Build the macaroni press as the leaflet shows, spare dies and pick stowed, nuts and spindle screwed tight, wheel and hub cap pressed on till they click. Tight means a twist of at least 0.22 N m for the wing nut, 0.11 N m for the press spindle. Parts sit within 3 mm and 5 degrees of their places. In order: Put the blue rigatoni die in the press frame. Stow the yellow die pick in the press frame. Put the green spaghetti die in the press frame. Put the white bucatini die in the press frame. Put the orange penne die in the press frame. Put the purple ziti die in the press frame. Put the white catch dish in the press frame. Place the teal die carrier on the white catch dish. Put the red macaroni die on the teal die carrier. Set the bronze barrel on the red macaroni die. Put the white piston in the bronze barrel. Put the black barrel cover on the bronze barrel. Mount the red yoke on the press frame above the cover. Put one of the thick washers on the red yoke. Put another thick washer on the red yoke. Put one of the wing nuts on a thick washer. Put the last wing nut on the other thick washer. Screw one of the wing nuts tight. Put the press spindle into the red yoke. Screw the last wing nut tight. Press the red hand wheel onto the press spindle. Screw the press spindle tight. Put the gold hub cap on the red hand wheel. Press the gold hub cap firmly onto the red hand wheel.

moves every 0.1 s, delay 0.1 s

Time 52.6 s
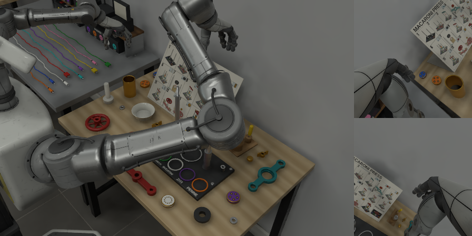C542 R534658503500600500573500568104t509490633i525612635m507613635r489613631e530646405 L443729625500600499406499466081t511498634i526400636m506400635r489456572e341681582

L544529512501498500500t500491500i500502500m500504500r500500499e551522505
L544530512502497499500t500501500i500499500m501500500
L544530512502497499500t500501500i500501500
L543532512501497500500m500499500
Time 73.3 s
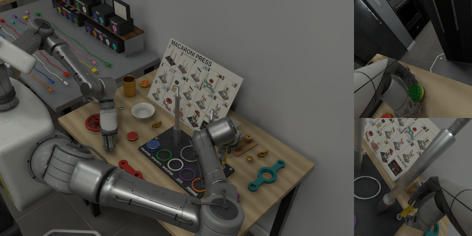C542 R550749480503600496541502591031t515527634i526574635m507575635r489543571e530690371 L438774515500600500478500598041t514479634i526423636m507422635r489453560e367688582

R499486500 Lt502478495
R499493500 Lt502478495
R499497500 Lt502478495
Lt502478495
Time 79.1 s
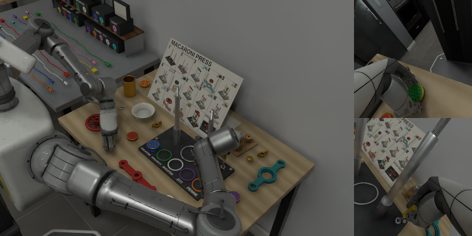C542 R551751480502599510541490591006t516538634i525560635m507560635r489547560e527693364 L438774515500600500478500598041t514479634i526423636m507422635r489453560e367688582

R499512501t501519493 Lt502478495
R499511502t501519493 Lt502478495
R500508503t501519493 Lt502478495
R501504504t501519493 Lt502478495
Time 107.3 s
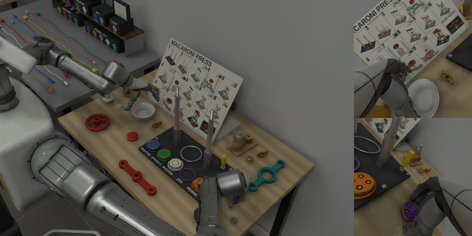C542 R558775451500600500550500586058t512513634i525589636m507586635r489544571e518698348 L470761562500600500417500444104t508518629i525377629m506377630r489378626e365705579

Rt501504500m500495500 L499499500t499508496m500501500
Rt501504500i500495500m500495500 Lt500502498m500501500
Rt501504500i500495500m500495500 Lt501497500m500501501
Rt501504500i500495500m500495500 Lt501495502
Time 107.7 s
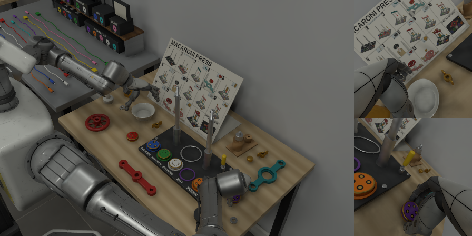C542 R558774451500600500550500586048t513518634i525583636m507580635r489544571e518698348 L470761562500600500417500444104t508521627i525380630m506379630r489379627e365705579

Rt501504500i500494500m499500500 Lt500495502i500503502m500501501
Rt500499500i500494500m500501500 Lt500488504i500507503m500504501
Ri500494500 Lt500499500i501500500m501500500
Rt500505499i500497499m500497499 Li500497499m500499500
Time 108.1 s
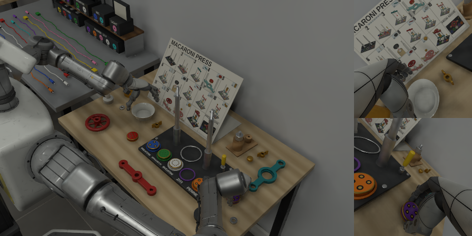C542 R558774451500600500550500586046t513517634i525578636m507580635r489544571e518698348 L470761562500600500417500444104t509513630i525384632m506381631r489379627e365705579

Rt501515498i500495498m500493498r500500498
Rt502523496i499492498m500490497r500500497 Lt500502500
Rt502523496i499490498m500491498r500500497
Rt502522496i498489498m500490498r500500497
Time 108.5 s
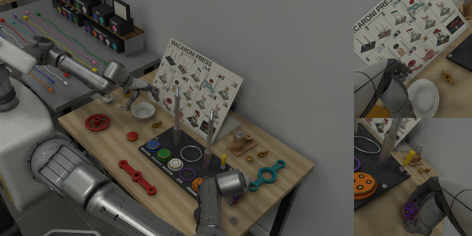C542 R558775451500600500550500586041t514521634i526578635m507578635r489544568e518698348 L470761562500600500417500444104t508518629i525379631m506380631r489379627e365705579

R499495500t502521495m499489497r500500497 L499501500
R499486500t502521496i498488498r500500497 L498506500
R495478503500498499500t502521496r500501497 L498512500
R485473507500494499500t502521496r500501497 L498517500
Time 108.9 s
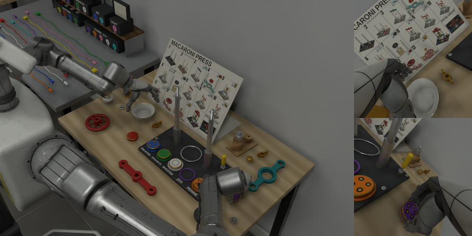C542 R557770451500600500549500587041t514521634i525578636m506578635r489544565e518695348 L470764562500600500417500444104t508518629i525379631m506379631r489379627e365707579

R472474512500489500500t502522495r500501497 L499518500
R460478515500486500500t501522495r500501497 L499513500
R451484517500486500500t501522495 L498507501
R447488517500489501500t501522495r500501499
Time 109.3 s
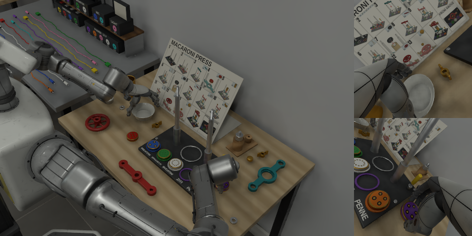C542 R542761457501600500533500595041t514521634i525578636m506578635r489545561e519690348 L470770562500600500417500444104t508518629i525379631m506380631r489379627e364711577

R447492520500495501500t501522495r500501499e505515512
R450497525500502501500t501522495e506531520
R458504529500507500500t501522495e506544529
R470512531500510500500t501522495
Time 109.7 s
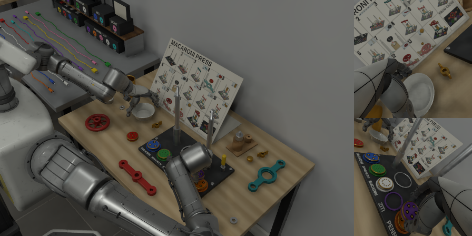C542 R522760468500600500533500594041t514521634i525578636m506578635r489546560e521702355 L470770562500600500417500444104t508518629i525379631m506379631r489379627e364711577

R482518525500509500500t501522495
R492517513500505500500t501522495
R497513503t501522495 L499499499
R498505499501500500500t501522495
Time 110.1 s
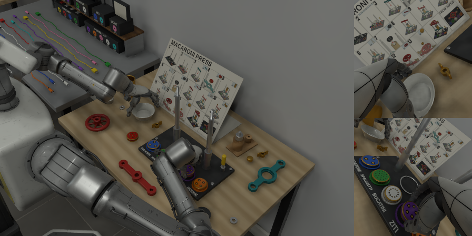C542 R517768475500600499541501591041t514521634i525578636m506578635r489546560e520715364 L470770562500600500417500444104t508518629i525379631m506379631r489379627e364711577

R499500499t501522495
Rt501522495
Rt501522495
R499500500t500522495 Lt500497502i500505503m500503502r500503502
R499501499500500501500t500522495m501490497 Lt501495503i500507504m500505503r500505503
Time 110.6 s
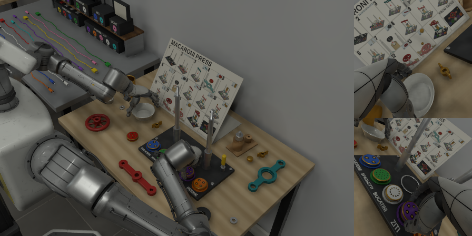C542 R517768475500600500541500591041t514521634i525578636m506578635r489546560e520716363 L470770562500600500417500444104t508518629i525380631m506380631r489379627e364711577

R500502499500500502500t500522495 Lt501495503i500508504m500505503r500505503
R500503499t500522495 Lt501495503i500508503m500506503r500506503
R499502500t500522495 Lt500496502i500506501m500506501r500505502
Rt500522495 Lt501495502i500505501m500506501r500505501
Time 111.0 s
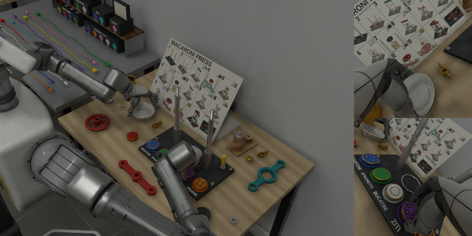C542 R517770474498600500541501591041t514520634i525578636m507578635r489546560e520716363 L470770562500600500417500444104t508512632i525389635m506386635r489386631e364711577

Rt500522495 Lt501494501i500504500m500505500r500505500
Rt500522495 Li500504500m500505500r500505500
Rt500522495 Lt500501500i500499500m500505500r500505500
Rt500522495 Lt498513495m500505500r500506500
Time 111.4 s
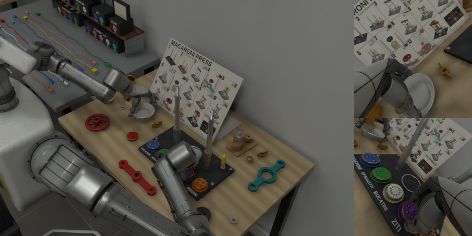C542 R517770475498600500541501591041t514520634i525578636m507578635r489546560e519716363 L470770562500600500417500444100t509509633i525393635m506393635r489392631e364711577

Rt500522495 Lt497522490m500505500r500505500
Rt500522495 Lt500495502i500502500m500501500r500504500
Rt500522495 Lt501478507i500507501m500502500
Rt500522495 Lt501468509i500511502m500503500
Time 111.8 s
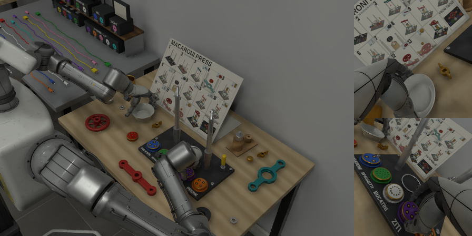C542 R517770475498600500541500591041t514520634i525578636m507578635r489546560e519716363 L470770562500600500417500444104t508517630i525393636m506397635r489398631e364711577

Rt500522495 Lt500474505i499512502m500506500r500501500
R499500499t500512498i499494499m500494499 Lt500480503i499511501
R499499499t500501500i500499500m500499500 Lt499484502
Rt500499500i500501500m500501500 Lt499486502i499510501
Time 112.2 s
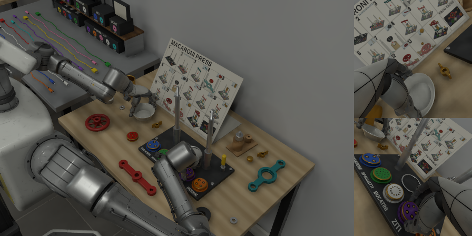C542 R517770474498600500541500591042t514520634i525578636m507578635r489546560e519716363 L470770562500600500417500444094t509506634i525395636m506397635r489399631e364711577

R499499500 Lt499487502
R499495500t500500499i500501500m500501500 L499495499t499487502m500505500
R499487500t500499500i500501500m500501500 L499487499t499487502i499508501
R498475503t499496500i500505500m500505500 L500479495500499500500t499487502e505487504
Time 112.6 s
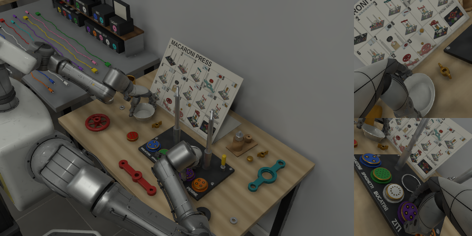C542 R517768475498600500541501591044t513519634i526579636m507579635r489546560e520715363 L470769562500600500417500444094t509507634i525395636m506398635r489399631e364710578

R494464509t499494500i500509500m500508500r500498505 L502476484500497500500t499487502m501504500
R491457517500499500500t499492500i500511500m500510500 L504477470500497500500t498488502
R491454524t498491500i500511500m500511500r500499506 L506480457500497500500t498488502i499508502
R492454528t498490500i500510500m500511500r500499506 L508481450500497500500t498488502
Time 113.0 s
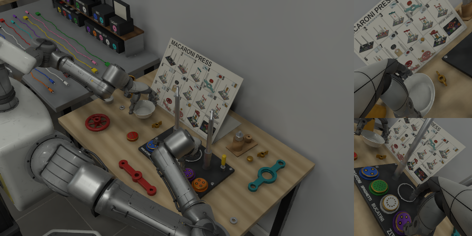C542 R515753480498600500541500591061t512511634i526590636m507589635r489544565e526708372 L471760553500600500419500441094t509507634i525395636m506398635r489399631e372709577

R494454529500501500500t498489500i500510500m500511500r500499506 L509484447t498488502e541505490
R497453529500504500500t498489500i500511500m500511500 L510487446500499500500t498488502e544506487
R502452528500506500500t498489500i500511500m500511500e513476541 L511489445t498488502e546508483
R508453527500507500500 L513490445499501501500t498488502e547508479
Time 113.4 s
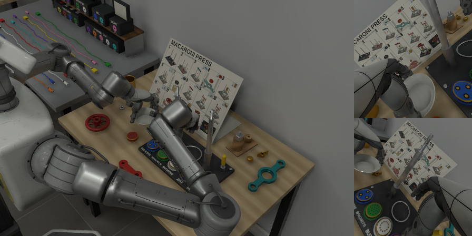C542 R513733493498600500544501590090t510497634i526604636m507603636r489543571e532700389 L476754530501600500421501439095t509507634i525395636m506398635r489399631e390712572

R514454524500510499500t500497500 L514492446499503501500t498488502e546506476
R520455521500513499500 L517494447500504500500t498488502e545505474
R527457518500515500500 L520497448500505500500t498488502e544505471
R532461513500517500500 L525499451500505500500t498488502e542503469
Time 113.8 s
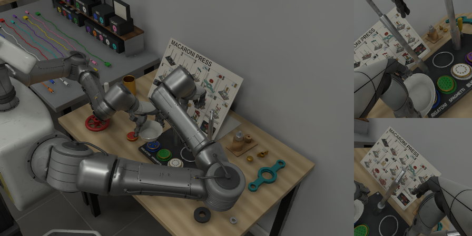C542 R521714503498600500558501581100t509493634i526609636m507609635r489543571e535689402 L483751507500600500418500442095t509507634i525395636m506398635r489399631e410714560

R534466508501518499500 L532502456500505500500t498488502e538500470
R535472504501518498500 L539504467499504499500t498488502e533498471
R537477500500519499500 L546507484499501499500t498489502e527497475
R537482497500519499500 L549510502499496499500t498489502e521497479
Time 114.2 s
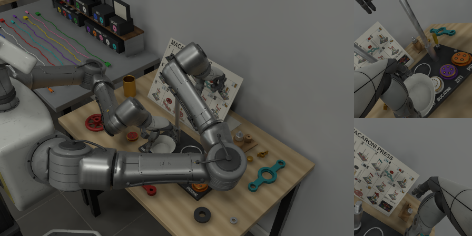C542 R537700506498600500578501563100t509493634i526609636m507609635r489543571e535681408 L498753490499600500415499447095t509507634i525395636m506398635r489399631e425714547

R537486495500519499500 L548511518500492499500t498488502e516497483
R536490493500519499500 L542511527500489499500t498488502e512498486
R535493491500519499500 L533511528500489498500t498488502e508500489
R535496489499519498500 L521513522500491498500t498488502e504503492
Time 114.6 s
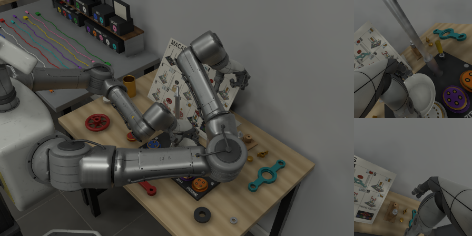C542 R553695503498600501592502538100t509493634i526609636m507609635r489543571e535677410 L518759497498600500422499437095t509507634i525395636m506398635r489399631e432712540

R535498487499519498500 L509514513500495498500t498488502
R534502485500518499500 L502511506t498488502
R533506484500519499500 Lt498488502
R532510482500519499500 Lt498488502
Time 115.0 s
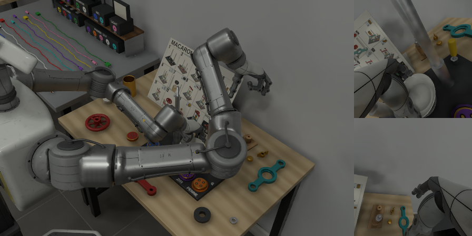C542 R569695498499600501599501511100t509493634i526609636m507609635r489543571e535677411 L522764501500600500426500432095t509507634i525395636m506398635r489399631e432714538

R531514482499519499500 L498499501t498488502
R529519481499519499500 Lt497488502
R527525480499519499500 Lt497489502
R524532479500518499500e500514500 Lt497489502
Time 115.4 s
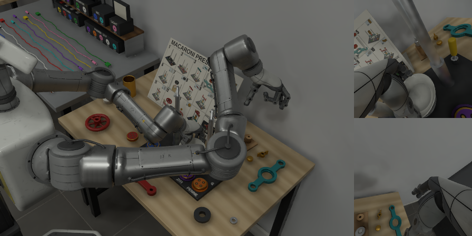C542 R583702489499600500598501482100t509493634i526609636m507609635r489543571e535680412 L522764501500600500426500432095t509507634i525395636m506398635r489399631e431715539

R521540480500517499500e499516497 Lt497488502
R517545481500515499500e499522500 Lt497488502
R511549484499512499500e497526498 Lt497488502
R506550487499509499500 Lt497488502
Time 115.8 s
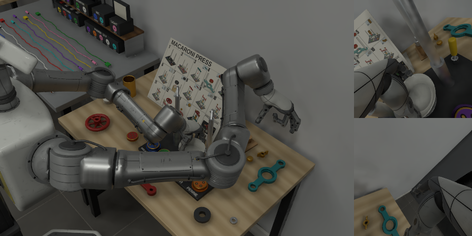C542 R592720481499600500591501459100t509493634i526609636m507609635r489543571e534689410 L522764501500600500426500432095t509508634i525395636m506398635r489399631e431715539

R502551490500507499500 Lt497488502
R500553493500505500500 Lt497488502
R499553495500504500500 Lt497489502
R498551496500503499500e494524502 Lt497489502
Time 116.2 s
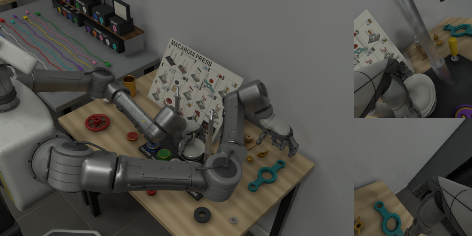C542 R594744477499600500587501450100t509493634i526609636m507609635r489543571e532701409 L522764501500600500426500432095t509508634i525395636m506398635r489399631e431715539

R498548497e494521503 Lt497489502
R498539498e495517505 Lt497488502
R498527500e495514506 Lt497488502
R498514500 Lt497488502
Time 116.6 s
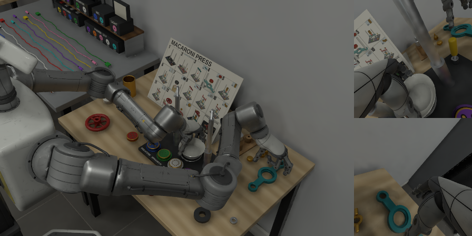C542 R594763476500600500586500448100t509493634i526609636m507609635r489543571e530708409 L522764501500600500426500432095t509508634i525395636m506398635r489399631e431715539

R498505500 Lt497489502
Lt497489502
Lt497489502
Lt497488502
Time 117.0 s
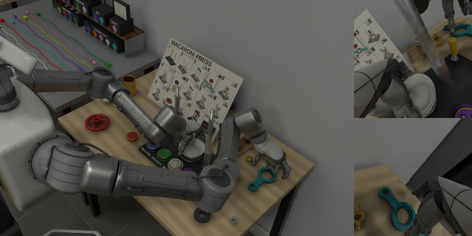C542 R593766476500600500586500449100t509493634i526609636m507609635r489543571e530709409 L522764501500600500426500432095t509508634i525396636m506398635r489399631e431715539

Lt497489502
Lt497489502
Lt497489502
R498497500 Lt497489502
Lt497489502
Lt497489502
Lt497489502
R499499500i500501500m499499500 Lt497486502i499509501
R498504500t501504500i500498500m499496500 L498501500499500499500t497482503i499511501m500505500
R498509500i500498500m500495500 L497503501498500498500t497481503i499512501
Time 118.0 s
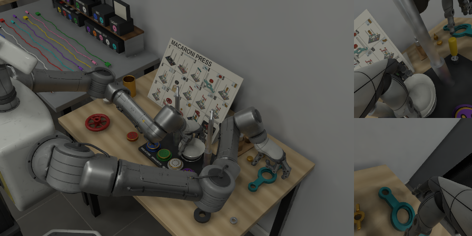C542 R593766476500600500586500449100t509493634i526610636m507608635r489543571e530710410 L522764501500600500426500432095t509508634i525396636m506398635r489399631e431715539

R498514500i500499499m500495500 L497505501t497479503i499513501m500508500r500502500
R498516500t501503500i500503498m500495500 L498505500t497480502
R498514499t501504500i500505498m500495500 L499503499t497480502m500507500
R498509499i500508498m500495500 Lt497480502
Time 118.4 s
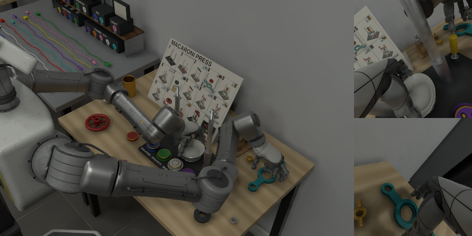C542 R593773476500600500586500449088t510498634i525603638m507601635r489543571e528713410 L522767502502600498426500432093t509507634i525397636m506399635r489401631e430717539

Rt501503500i501509498m500495500 L498499500t497480503
R499500500t501504500i501508498m500495500 Lt497480503
Rm500495500 Lt497480503
Rt501504500m500495500 Lt497480502
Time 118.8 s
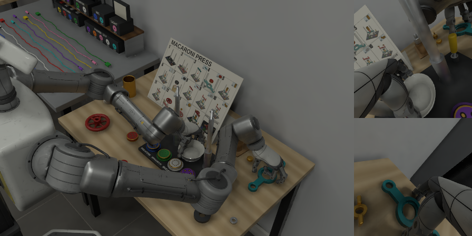C542 R593774476500600500586500449084t511503634i526611635m507595635r489543571e528714411 L522767501502600498426500432093t509507634i525397636m506399636r489401631e430717539

Rt501504500m500495500 Lt497480502
Rt501504500m500495500 Lt497480502
Rt501504500m500495500 Lt497480503
Rt500499500i500499501m500499500 Lt497480503
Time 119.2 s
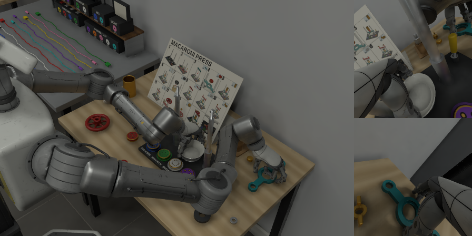C542 R593774476500600500586500449078t511507634i526612635m507591635r489543571e528714411 L522767502502600498426500432093t509507634i525397636m506399636r489401631e430717539

Rt500507500i499495501m500496499r500500499 Lt497480503
Rt501516499i499491502m500492498r500500497 Lt497480502
Rt501523498i499490502m500489498 Lt497480502
Rt501521498m500489498r500500497 Lt497480502
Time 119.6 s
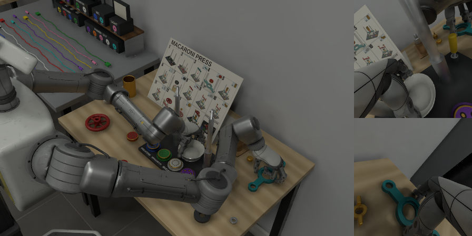C542 R593775476500600500586500449070t512510634i525602638m507591635r489543569e528714411 L522767501502600498426500432093t509507634i525397636m506399636r489401631e430717539

Rt501521498m500485498r500500497 Lt497480502
Rt500519498i501502499m500483497r500500497 Lt497480503
Rt500519498m500482497r500500497 Lt497480503
Rt500519498i501503499r500501497 Lt497480503
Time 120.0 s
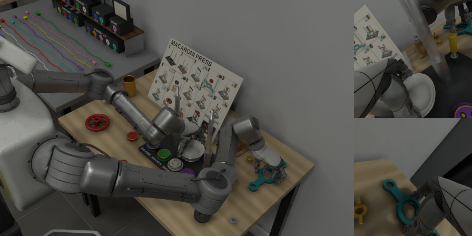C542 R593774476500600500586500449066t512512634i525597639m507592635r489544566e528714411 L522767502502600498426500432093t509507634i525397636m506399636r489401631e430717539

Rt500520498r500501497 Lt497480502i498513501
Rt500520498r500501497 Lt497480502
Rt500520498r500501498 Lt497480502
Rt500520498 Lt497480503m501506500
